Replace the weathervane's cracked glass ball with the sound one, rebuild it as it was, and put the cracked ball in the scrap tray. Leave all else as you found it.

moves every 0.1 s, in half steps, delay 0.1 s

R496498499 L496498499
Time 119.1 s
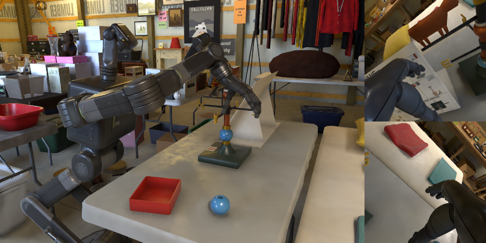C516 R549561501500600500594500466096t515488623i521606624m504606625r487607622l472604602e471535455 L545551601500600500406500534096t515512623i521394624m504394625r487393622l472396602e493548666

hold
Li501500500r500511501l500502501
L498496499i502500500m501500500r500542494l502524507
Li502500500m502500500r502563467l506554496
Lr503549448l507560468
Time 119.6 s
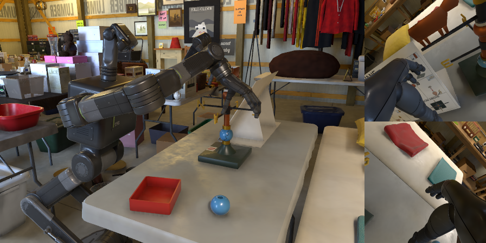C516 R549561501500600500594500466096t515488623i521606624m504606625r487607622l472604602e471535455 L545550601499600500406499534096t515512623i523395624m505394625r488440612l475425609e493548666

Lr502521458l505537455
Ll501510466
hold
Lr500500498l500498495
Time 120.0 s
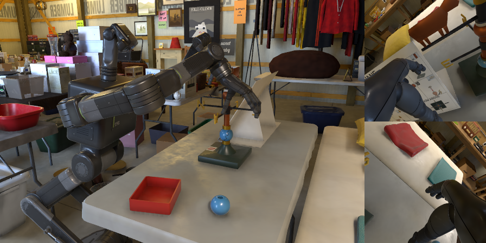C516 R549561501500600500594500466096t515488623i521606624m504606625r487607622l472604602e471535455 L545550601499600500406500534096t515512623i523394624m506394625r490460570l478462563e493548666

Lr500500498l500499497
Ri501500500r500489501l500498501 Lr500500498l501500498
Ri502500500m501500500r500458494l502476507 Lr500500498
Ri502500500m502500500r502437467l506446496
Rm502500500r503451448l507440468
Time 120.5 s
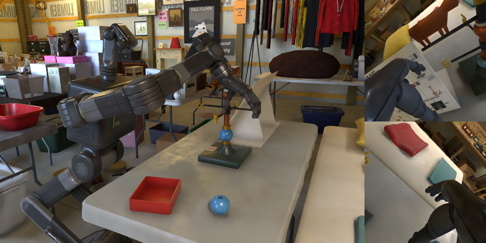C516 R549561501500600500594500466096t515488623i523605624m505606625r487575619l473587608e471535455 L545550601499600500406500534096t515512623i523394624m506394625r490461568l479461560e493548666

Rr502479458l505463455 Lr500499499
Rl501490466
hold
Rr500500498l500502495
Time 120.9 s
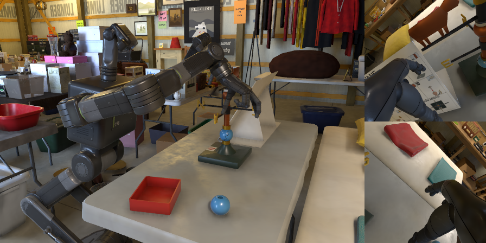C516 R549561501500600500594500466096t515488623i523606624m506606625r490539570l478538564e471535455 L545550601499600500406500534096t515512623i523394624m506394625r490460567l479461560e493548666

R498492499r500500498l500501497 L496492499
R496478501r500500498l501500498e494478506 L494480500e505494498
R494462500501500498500r500500498e487456508 L494464500501500498500e505484493
R494446500e483440511 L494450500499500497500e503470491
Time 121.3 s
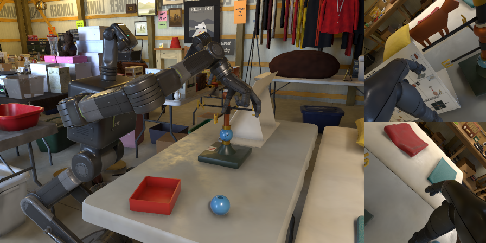C516 R549558501500600500594500466096t515488623i523606624m506606625r490539568l479539560e470530456 L545548601500600500406500534096t515512623i523394624m506394625r490460567l479461560e494546665

R494442500e486442514 L494442500e507468487
R496448499r500501499e488448515 L496448499e507466487
R499458497e490454511 L499456497e503466491
R499468497e492460510 L499464497e500470494
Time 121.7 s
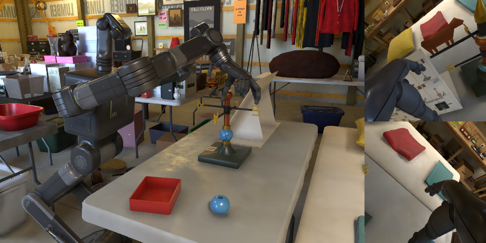C516 R548547501500600500594500466096t515488623i523606624m506606625r490540567l479539560e467519458 L544537601500600499406501534096t515512623i523394624m506394625r490460567l479461560e495539663

R498462499e492458510 L499460497e499468496
R498456499e492454512 L499458497e500464494
R496460499e492458510 L496460499e500466494
R498464499e495462509 L496462499e500470494
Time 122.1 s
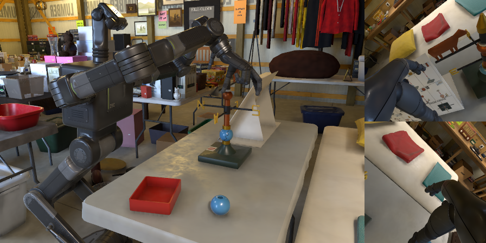C516 R548540501500600500594500466096t515488623i523606624m506606625r490540567l479539560e465510460 L545529601500600499406500534096t515512623i523394624m506394625r490460567l479461560e495532661

R499462497e494458511 L499462497e500468494
R499460497e494458511 L499462497e500468494
R499468497e495464507 L498466499e500472494
R498466499e497462508 L499464497502500501500e503472492
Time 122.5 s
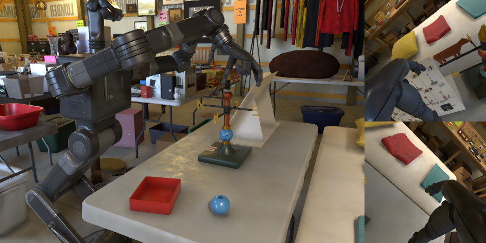C516 R549532501500600500594500466096t515488623i523606624m506606625r490540567l479539560e464502462 L545522601500600499406500534096t515512623i523394624m506394625r490460567l479461560e495526660

R498464499e495456507 L499464497e500468494
R499474497e496462505 L499474497e499478496
R499490497500500500500 Le501498496
L499496497
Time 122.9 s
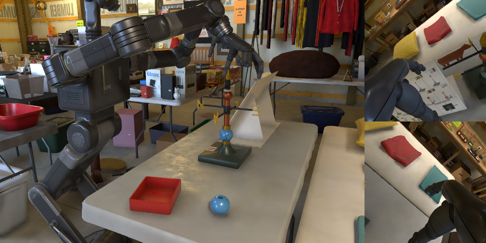C516 R549527501500600500594500466096t515488623i523606624m506606625r490540567l479539560e463495462 L545516601500600500406500534096t515512623i523394624m506394625r490460567l479461560e495522659

hold
hold
hold
hold
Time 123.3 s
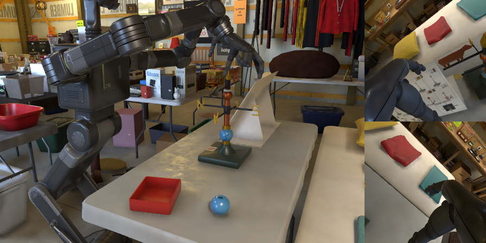C516 R549527501500600500594500466096t515488623i523606624m506606625r490540567l479539560e463495462 L546517601500600500406500534096t515512623i523394624m506394625r490460567l479461560e496522658

B498502500
B491510499
B482522498
B473534497
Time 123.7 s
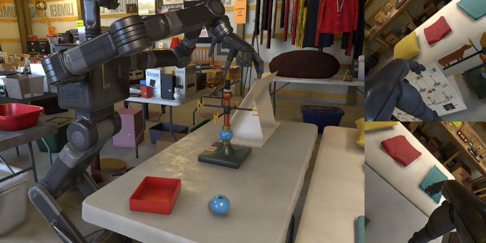C516 R548528502500600501594500465096t515488623i523606624m506606625r490540567l479539560e461495467 L545517602500600501406499534096t515512623i523394624m506394625r490460567l479461560e494522664

B466542497
B463545496
B464543496
B470537497
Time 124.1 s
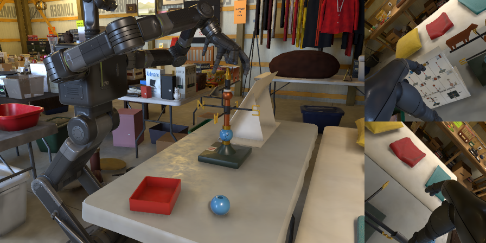C516 R539526525500600500594499465096t515488623i523606624m506606625r490540567l479539560e452495489 L537516625500600500406500535096t515512623i523394624m506394625r490460567l479461560e487522685

B477528498
B487516498
hold
hold
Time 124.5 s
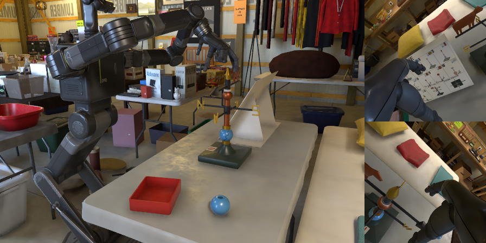C516 R534527536500600500593500464096t515488623i523606624m506606625r490540567l479539560e448496498 L533516636500600500407500536096t515512623i523394624m506394625r490460567l479461560e485522693

hold
hold
hold
hold
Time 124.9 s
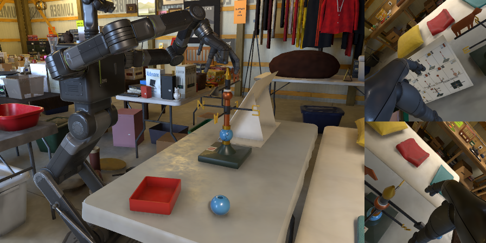C516 R536527534500600500593500464096t515488623i523606624m506606625r490540567l479539560e448495498 L534517634500600500407500536096t515512623i523394624m506394625r490460567l479461560e485522694

hold
hold
hold
hold
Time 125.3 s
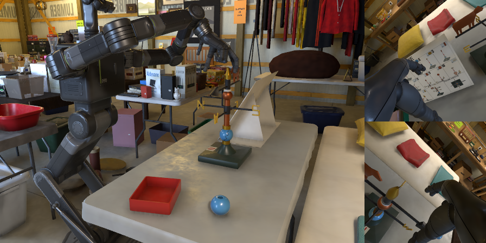C516 R535527535500600500593500464096t515488623i523606624m506606625r490540567l479539560e448495498 L533516635500600500407500536096t515512623i523394624m506394625r490460567l479461560e485522694

R486496497t500502501i500495501m500498500 L498498487500504500500t500498501i500505501m500502500e500494500
R472492494500502500500t500507501i500489501m500492500 L500498470500512500500t500493501i500511501m500508500e504488495
R452488485500504500500t500511501i500486501m500488500 L505498440500522500500t500489501i501514501m500512500
R432486476500506500500t500512501i501488500m500488500 L508498414500530500500t500488501i501512500m500512500
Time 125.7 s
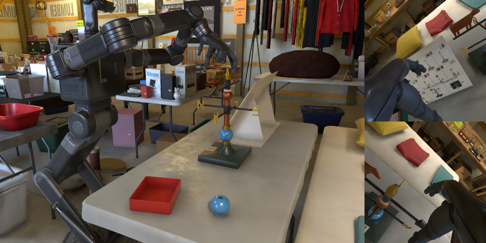C516 R532526534500600500593500463091t515493624i523596626m506601625r490540567l479539560e446494495 L534517631500600500409500541091t515507624i523404626m506399625r490460567l479461560e487520691

R415484470500508500500t500512500i501489500m500488500 L511500393500536500500t500488500i500511500m500512500
R406480466500508500500t500512500i500489500m500488500 L512498385501540498500t500488500i500511500m500512500
R401478469502508501500t500512500i500489500m500488500 L512500385499540497500t500488500i500510500m500512500
R402478471501510503500t500512500i500495500m500489500 L513500386498540499500t500490500i500505500m500505500
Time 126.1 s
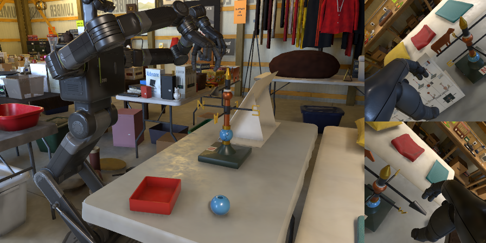C516 R515524528501600500591499458060t515508624i524581626m506585625r490540567l479539560e435492483 L537517610500600501423499563060t515492624i524419626m506415625r490460567l479461560e496520676

R410480474499510502500t500503500i500496500m500495500 L513500388498540499500t500497500i500503500m500505500
R421484476499508502500t500503500m500496500 L513500388500540500500t500497500i500501500
R441488481t500499500i500499500m500499500 L513502388501540498500i500502500r500500499
R464492489t500506499i500497499m500496499r500500498l500501499 L513500386499540497500t500490499i499505499m500505499r500500497l500499498
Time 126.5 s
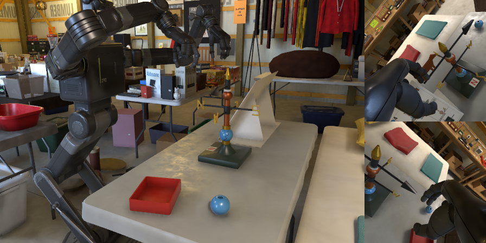C516 R498520523501600500588499453046t515515625i524576626m506576625r490540567l479539560e425491475 L540518586499600501444499583048t515485625i524423626m506422625r490460567l479461560e502518657

R482494496t500502500i500499500m500499500r500500499l500501500 L513500386498540499500t500498500i500501500m500501500r500500499l500499500
Rt500505500i500497500m500497500 L514500390498540499500t500502500i500498500r500500501
Rt499500500i500501500m500501500 L512502402499536497500l500500501
R497498501500502500500t500499500 L509508416499530497500
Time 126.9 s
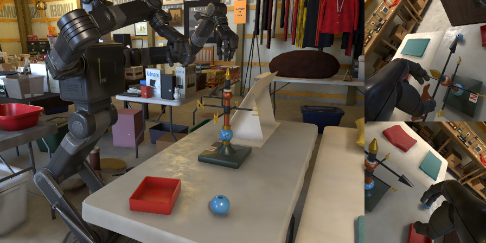C516 R495520522500600500588500453039t515520624i524574625m506574625r490540566l479540560e424491474 L544518563499600500470499595044t515482624i524424625m506423625r490460566l479460560e503514635

L505526440498522499500
L502542465498512499500
L502544488
L500534500501502498500
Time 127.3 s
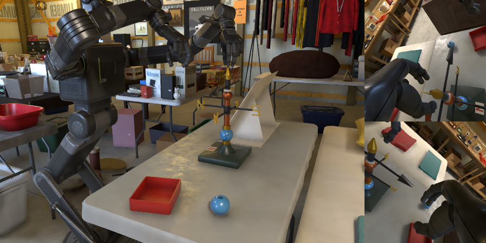C516 R495520522500600500588500452042t515518624i524575625m506575625r490540566l479540560e424491474 L545525551500600500483500599046t515484624i524423625m506423625r490460566l479461560e502516627

L499518504
L497506503500500500500
hold
hold
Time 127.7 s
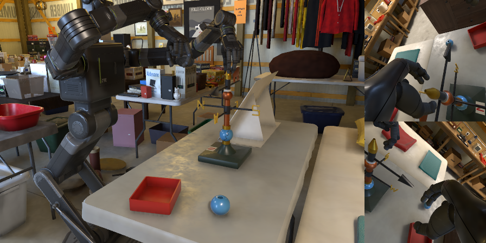C516 R495520522500600500588500452042t515518624i524575625m506575625r490540566l479540560e424491475 L545528552500600501484499599046t515484624i524423625m506423625r490460566l479461560e502518628

hold
L499498502
hold
R497496503
hold
R497494503
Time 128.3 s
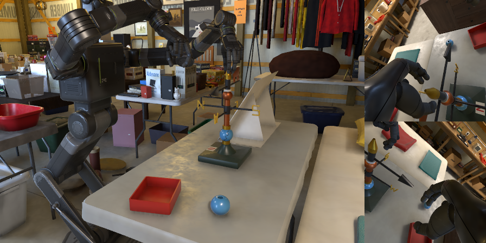C516 R495519522500600500588500452042t515518624i524575625m506575625r490540566l479540560e424491475 L545528551500600500484500599046t515484624i524423625m506423625r490460566l479461560e502518628

hold
hold
hold
L499510502t500494500i500506500m500506500
L501520503t500488500i500511500m500511500
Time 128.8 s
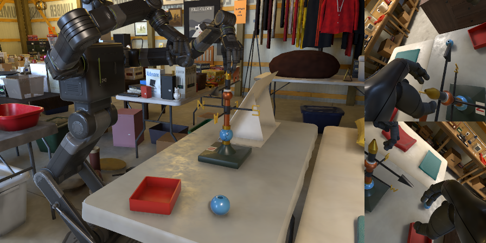C516 R495519522500600500588500452042t515518624i524575625m506575625r490540566l479540560e424490475 L545528551500600500484500599046t515484624i524423625m506423625r490460566l479461560e502518628

L501528503t500487500i500512500m501512500
L501526503t500489500i500512500m500512500
L499516504i500505500m500505500
Lt500502500i500506500m500505500
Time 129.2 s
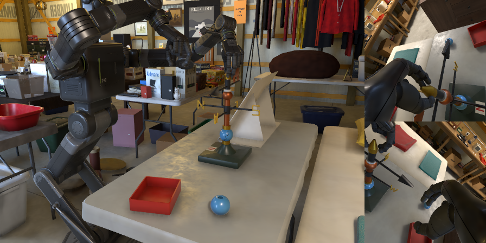C516 R495519522500600500588500452042t515518624i524575625m506575625r490540566l479540560e424490475 L546534552500600500483500599020t515472625i524437626m506438626r490460566l479461560e502522629

Lt501488496i499507497m500505497r500500499l500500499
Lt503475490i498513495m499511494r500500497l500500497
Lt505464484i497516493m499514492l501500497
R497498503 L497498501498498499500t504468487i497515494m500511494r500500497
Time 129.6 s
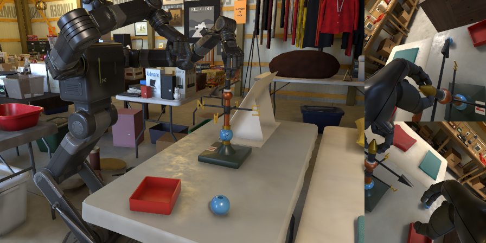C516 R495519522500600500588500452042t515518624i524575625m506575625r490540566l479540560e424490475 L546534552500600501484499599016t514471624i524439625m506441624r490460564l478461558e502522629

L498498499498484499500t504477492i498512496m500508497r500500497l501499498
L498498499500468500500l501499498
L497498501500460500500t505473489i498513495m499510495r500500497l500500498
L500498500500458500500t507470488i497515495m499513494l500500498
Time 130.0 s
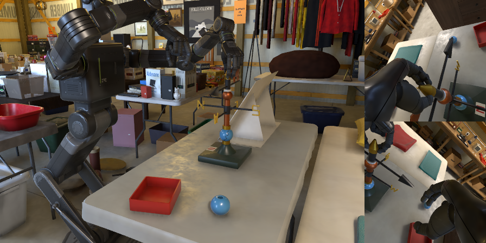C516 R495519522500600500588500452042t515518624i524575625m506575625r490540566l479540560e424490475 L546534552500600500470500595016t512470624i524439625m506440625r490460561l479460555e503523632

L500498500500460500500t509467486i497516494m499515493r500499497l500500498
L500498500500460500500t511467486l500499498
L500498500500458500500r500499498l500499498
L500496500500458500500t513468486r500499498
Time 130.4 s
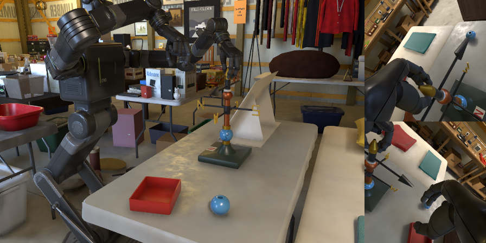C516 R495519522500600500588500452042t515518624i524575625m506575625r490540566l479540560e424491475 L546534552500600500444500583013t509469623i526441625m505441624r490459558l479459552e503524633

L500496500501458498500
L500496500501458498500t517468486i495515493r499499499l500499499e501486498
L500496500500458500500
L500496500500458500500t519468485i495515493r500499499
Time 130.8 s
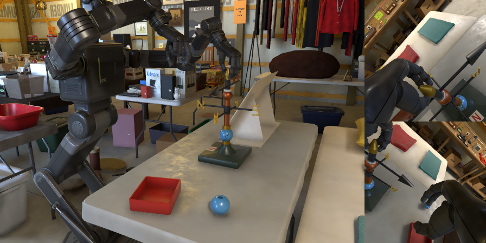C516 R495519522500600500588500452042t515518624i524575625m506575625r490540566l479540560e424491475 L546534552500600500423501564012t507468623i525441625m505441624r490458556l478458551e503522633

L500496500500458500500
L499496497500462500500t513467485i496518492m501510494
L498496493500474500500t508467486i496520492m501507496
Lt504468486i496521492
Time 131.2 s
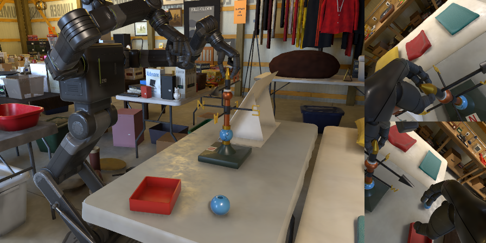C516 R495519523500600500588500452042t515518624i524575625m506575625r490540566l479540560e424491475 L546534553500600500408500540013t519470624i525438625m505446623r490457556l478458551e503521630

hold
hold
Lt502482494i498511496m500503498
L497494490t501500500i500500499m500500499
Lt500501500i500499500m500499500
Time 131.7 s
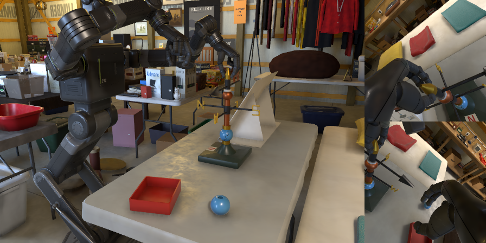C516 R495519523500600500588500452042t515518624i524575625m506575625r490540566l479540560e424491475 L546534553500600500407500537015t519471624i524437625m505446623r490457556l478458551e503521630

L496494492500504500500t500501500i500498500m500498500
L494496494501518498500t501500499i500497500m500497500
L491498495501532498500t502500499i500497500m500497500
L492498497500538500500t500505500i500492501m501488501r500500503l500502503
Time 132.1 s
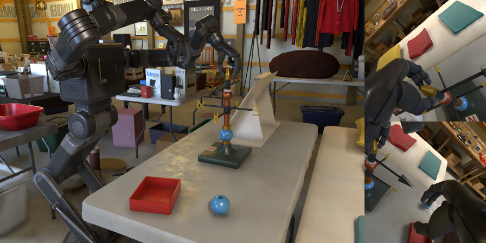C516 R495519522500600500588500452042t515518624i524575625m506575625r490540566l479540560e424491475 L546534552500600500412500547022t518474624i524434625m505441623r490457556l478458551e503522631

L492496499500540500500t498509500i500491500m501482501r500501503l500501503
L468498499500538500500t497507500i500494500m502482501r500502507l501502506
L451498506500536500500t497502500m501493501r500501504l500501504
L489498532500524500500m500501500l500500503
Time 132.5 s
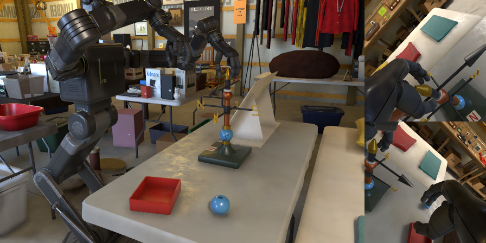C516 R495519522500600500588500452042t515518624i524575625m506575625r490540566l479540560e424491475 L540534552500600500428500569043t516482624i524426625m507422625r490459562l478460556e503524634

L542496553m500504500r500500502l500500502
L569498521
L559500472m499506500r500500502
L510500438m499501500r500500502l501500501
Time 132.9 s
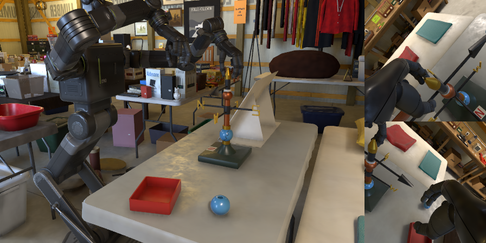C516 R495519522500600500588500452042t515518624i524575625m506575625r490540566l479540560e424491475 L550534554500600500431500573040t515481624i524425625m507426625r490459564l478460558e503523633

L463498442
L432496482m500499500e501508509
L429496526t508494500l500501501e505516544
L485498565t503496500e506514561
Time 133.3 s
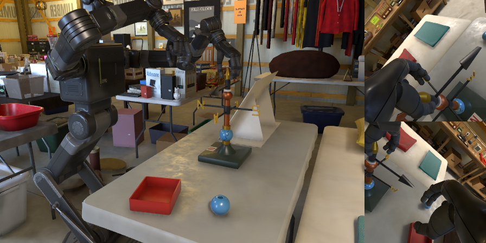C516 R495519522500600500588500452042t515518624i524575625m506575625r490540566l479540560e424491475 L540534550501600500431500573041t515482624i524426625m506426625r490459565l479461559e503524633

L543498569t501499500e503502546
L573500526
L561500473m499505499
L507498439i499502500m500501500
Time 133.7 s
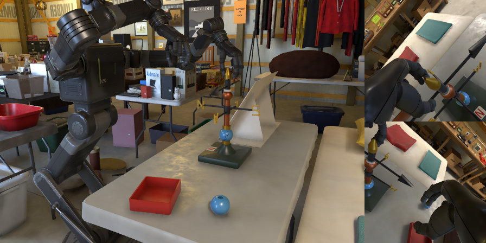C516 R495519522500600500588500452042t515518624i524575625m506575625r490540566l479540560e424491475 L550534554500600500431500573040t516480624i524425625m506425625r490459565l479461560e503522633

L461498442
L430496481t502499500
L430496524t507494501
L487498565t503496500
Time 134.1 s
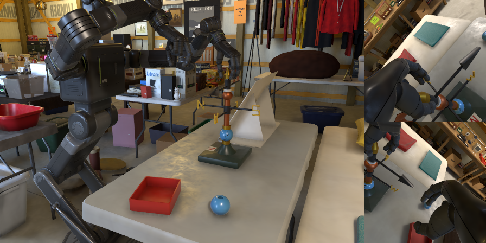C516 R494519522500600500588500452042t515518624i524575625m506575625r490540566l479540560e424491475 L540534549501600500431501573041t515482624i524426625m506426625r490459565l479461560e503524633

L545500571t501499500r500501501
L572500526
L559502472t499501500m499505499
L508498437m500501500
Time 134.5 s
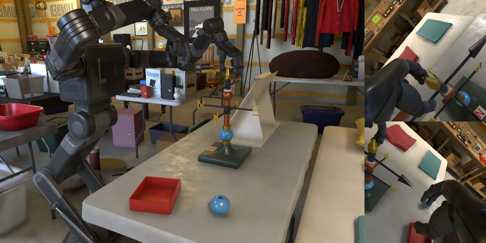C516 R495519522500600500588500452042t515518624i524575625m506575625r490540566l479540560e424491475 L550534554500600500431500573040t516481624i524425626m506426625r490460566l479461560e503523633

L461496442
L430496481t502499500e501506509
L427496525t508493500
L485498565
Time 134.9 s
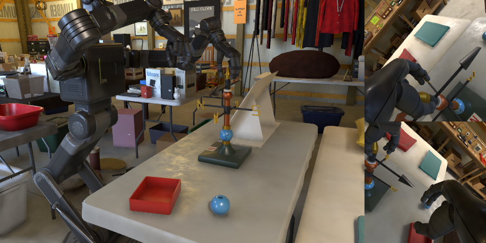C516 R494519522500600500588500452042t515518624i524575625m506575625r490540566l479540560e424491475 L540534550501600500431501573041t515482624i524426626m506426626r490460566l479461560e503523634

L545502569t501499500
L574502524
L563502474t499501500m499506498
L508496437m500501499
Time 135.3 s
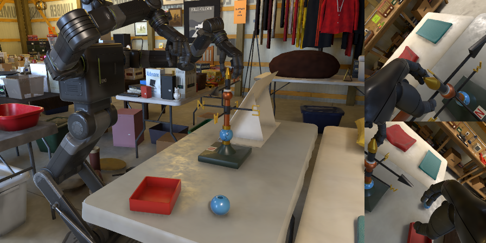C516 R495519522500600500588500452042t515518624i524575625m506575625r490540566l479540560e424491475 L550535554500600500431500573040t515480624i524425626m506426625r490460566l479461560e503523633

L460496441
L430496481t502499500
L430496524t508494501
L488496564t503496500
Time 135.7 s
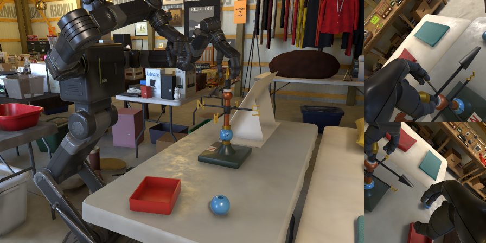C516 R494519522500600500588500452042t515518624i524575625m506575625r490540566l479540560e424491475 L540534550501600500431501572041t515482624i524426626m506426625r490460566l479461560e503524633

L543500569t501499500
L573502526m499504500
L561502473t499501500m499505500
L510498438e494476440
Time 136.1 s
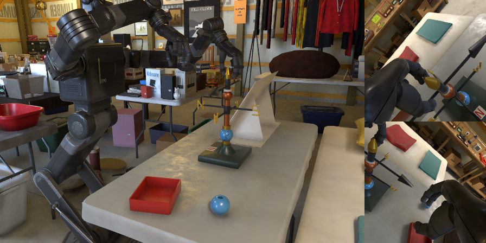C516 R495519522500600500588500452042t515518624i524575625m506575625r490540566l479540560e424491475 L550535554500600500431500573040t515480624i524425626m506426625r490460566l479461560e503523633

L460496441
L430496481
L430496524t508494500m500499500
L488498564
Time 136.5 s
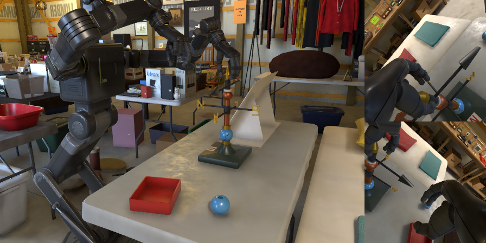C516 R494519522500600500588500452042t515518624i524575625m506575625r490540566l479540560e424491475 L541534550501600500431501572041t514482624i524426626m506426625r490460566l479461560e503524633

L543502569t501499500
L573502526m499504499
L561502473m499505499
L508498437
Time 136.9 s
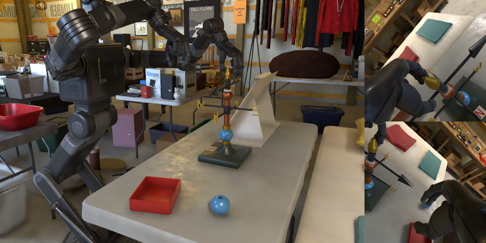C516 R495519522500600500588500452042t515518624i524575625m506575625r490540566l479540560e424491475 L550535554500600500431500573041t515481624i524425626m506425625r490460566l479461560e503523633

L465496437
L462496459
L476496477t508493500
Lt505491500
